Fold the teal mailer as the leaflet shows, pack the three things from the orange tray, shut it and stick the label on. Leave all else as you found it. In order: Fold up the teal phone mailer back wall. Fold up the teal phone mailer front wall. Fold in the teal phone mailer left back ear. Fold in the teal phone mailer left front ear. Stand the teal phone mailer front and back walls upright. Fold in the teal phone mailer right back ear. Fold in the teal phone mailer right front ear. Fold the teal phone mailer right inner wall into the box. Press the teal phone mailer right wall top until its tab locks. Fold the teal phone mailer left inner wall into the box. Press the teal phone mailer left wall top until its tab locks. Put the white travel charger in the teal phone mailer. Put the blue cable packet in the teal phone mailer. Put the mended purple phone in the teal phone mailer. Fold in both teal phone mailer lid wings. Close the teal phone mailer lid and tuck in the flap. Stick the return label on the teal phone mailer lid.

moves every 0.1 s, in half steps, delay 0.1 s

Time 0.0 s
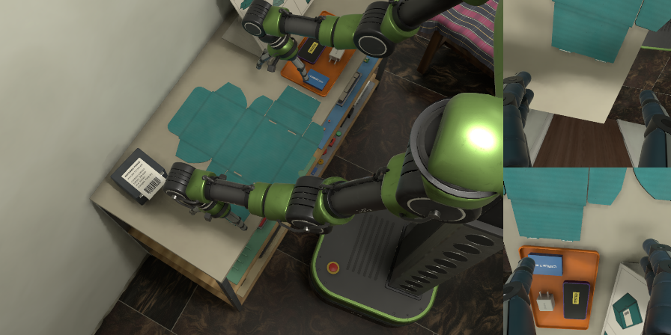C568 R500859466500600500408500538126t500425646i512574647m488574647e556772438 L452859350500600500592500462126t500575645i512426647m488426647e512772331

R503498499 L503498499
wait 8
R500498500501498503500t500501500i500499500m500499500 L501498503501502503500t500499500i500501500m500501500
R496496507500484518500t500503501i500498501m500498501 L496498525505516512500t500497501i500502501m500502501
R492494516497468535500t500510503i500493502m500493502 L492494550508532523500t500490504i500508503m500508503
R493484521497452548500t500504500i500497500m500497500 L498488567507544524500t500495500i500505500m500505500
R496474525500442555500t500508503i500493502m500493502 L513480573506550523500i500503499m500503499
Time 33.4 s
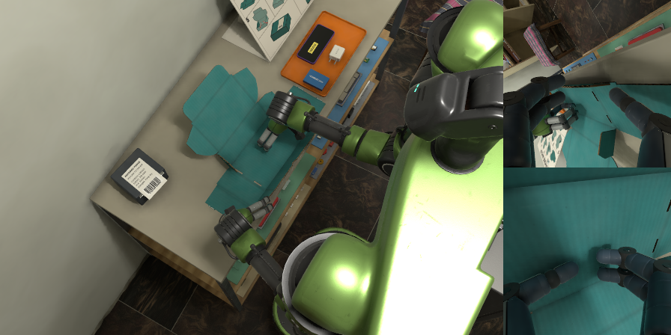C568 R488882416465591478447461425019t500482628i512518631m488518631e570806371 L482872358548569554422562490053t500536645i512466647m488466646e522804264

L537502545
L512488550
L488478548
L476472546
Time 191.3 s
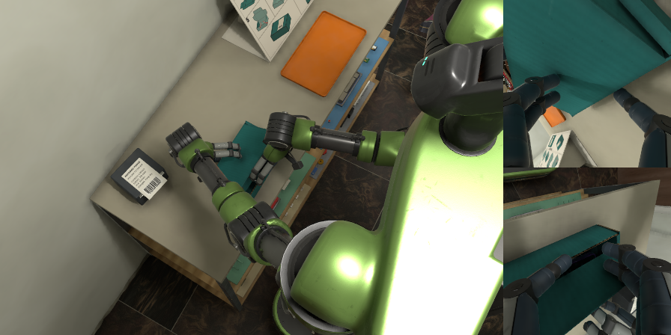C568 R483861382460585464448447433037t500473645i512526647m488527647e579793369 L457862397561576522421562502065t500542645i512460647m488459646e484780317

R509524496m500496499 L512508490514500525500
R506524497 L511508492513500523500
R503516499 L508508493509500516500i500504500
L506506494i500503500
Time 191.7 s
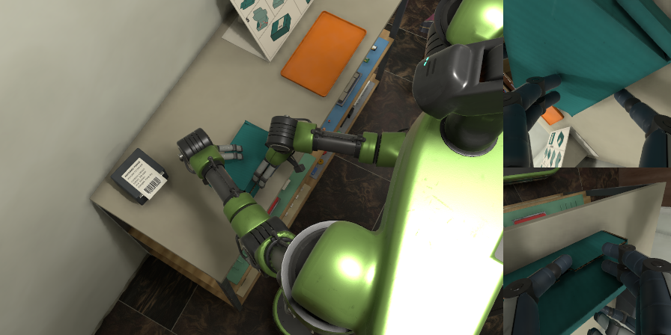C568 R485866381461585464448447433036t500473646i512526647m488525646e580793368 L458863397551581527415552505065t500542645i512461647m488459646e490785311

Rm500498500 Li500502500
Rm500499500 Lt500499501
R497496501
Li500501500
R500494500m500499500 L504504497
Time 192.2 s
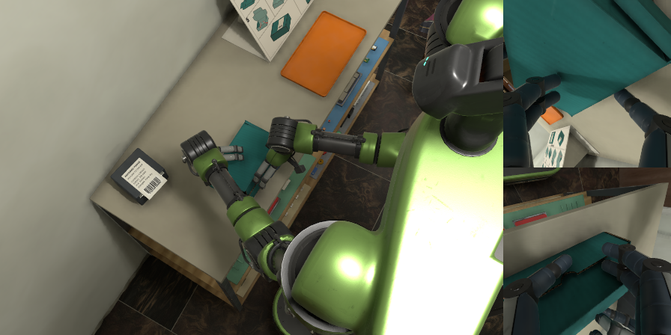C568 R485866381461585464448447433036t500473646i512526647m488525646e580793368 L458863397550582528414551506065t500542646i512461647m488459646e490785310

R505492496 L504504502502502505500
R513490493 L504506505504502509500
R520486488m500500499 L505508503507502513500i500501501
R526488485498500499500m500501500 L506508501511500517500
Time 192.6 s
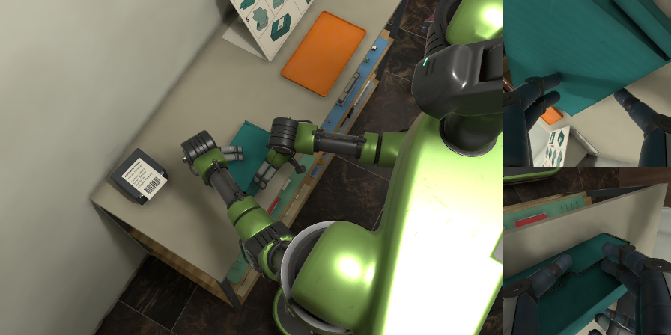C568 R486865380460585465448447433035t500473646i512526647m488524646e582793368 L458863397548583529413549507065t500542646i512460646m488459646e491786309

Rm500502500 L508508498515500524500i500501501
L510510494516500529500
R505498496500500500500 L511510492517500532500t500500499i500501500
L510512494518500530500
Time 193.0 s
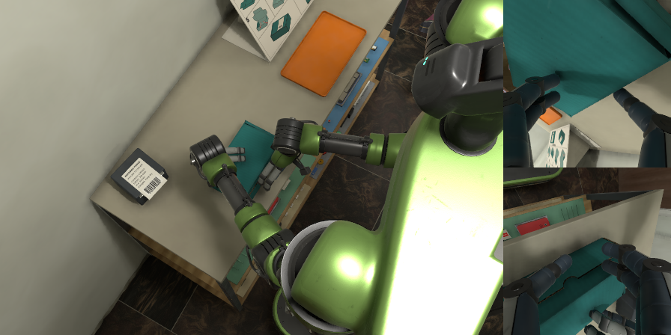C568 R488864379461585464448447433036t500473646i512526647m488526646e584792368 L458864397539586534408538510065t500542646i512460647m488459646e496789303

L510512494517500527500
L507510495515500524500t500501500
hold
Li500499500
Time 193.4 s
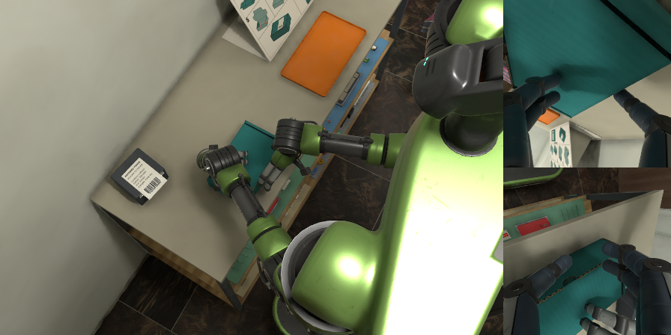C568 R489864378460585464448447433036t500473646i512526647m488526646e584792368 L459865397527587542404524513065t500542645i512460646m488459646e501791297

hold
hold
R508488520499498497500 L496498503495500493500
R512476541497494496500 L489490508490500485500
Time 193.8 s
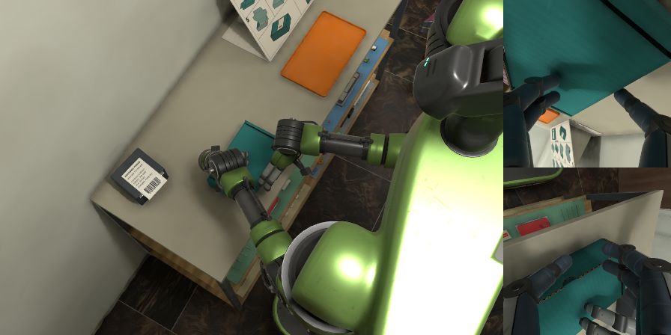C568 R489864379461585464448447433036t500473646i512526647m488526646e584792368 L459865397525587543403522513066t500542645i512459646m488459646e501791297

R516466559494492494500 L481480515484500478500i500500501
R517464566494492494500 L476470515486496475500
R516462567495490493500 L476466499494476469500t500495500i500504500m500504500
R516464567495490493500t500501500i500499500 L478462477502452467500t500497500i500503500m500503500
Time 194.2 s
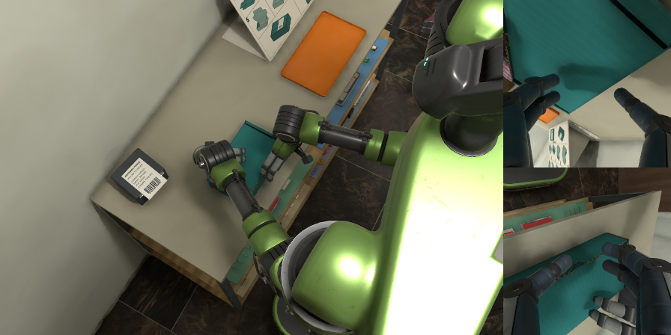C568 R491860387464584460449447433036t500473646i512526647m488526646e581793366 L457863399535586537406534510066t500542645i512459647m488459646e495788304

R511466569495490493500 L480462460508432468500t500493500i500505500m500505500
R506472569494490494500 L482460452510422469500t500485498i500511499m500512499
R500478572494490494500 L483460450511418470500t500497500i500502500m500502500
R496482575494490494500 L482460452511416472500t500491499i500508499m500508499
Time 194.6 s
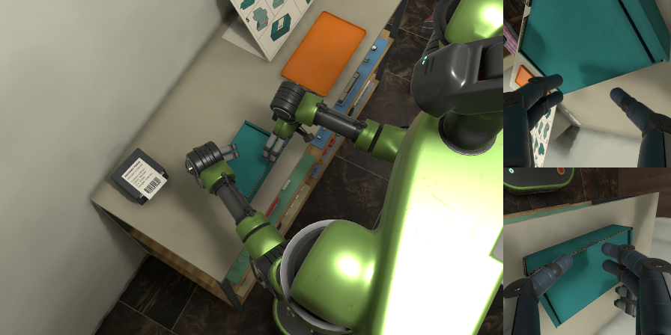C568 R493855398470584455451446432035t500474645i512525646m488526646e575793368 L453857394534578552415550480047t500531645i512467646m488467646e498791296

R495484579494490494500 L482462452510416473500t500504501i500499500m500499500
R492482579494492494500t500501500 L480464453510414473500t500501500
R493482578494490494500t500501500m500499500 L475474453509414475500t500503501i500500501m500499501
R492482575493490496500t500499500 L470482455509414478500t500499500i500503500m500502500
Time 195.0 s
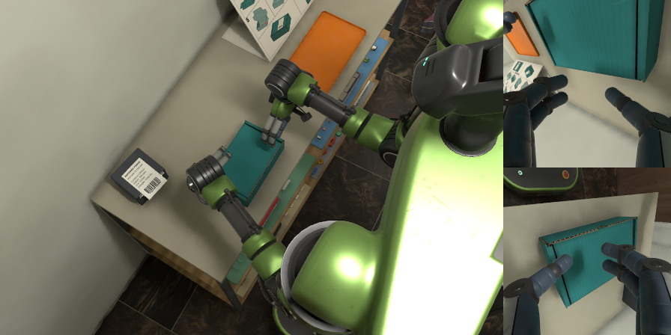C568 R491852410474583451453445432034t500474645i512525646m488526646e566793375 L450851387516571568440562449047t500532645i512468646m488468646e503792288

R480484568493490496500t500499500 L464488456509414480500t500494499i500504499m500504499
R465486558493490496500 L462490457508412481500t500497500i500503500m500503500
R448488547493490496500 L459492458508412481500t500495500i500504500m500504500
R438490540492490498500t500501500 L459492458507412483500t500488497i500510498m500510498
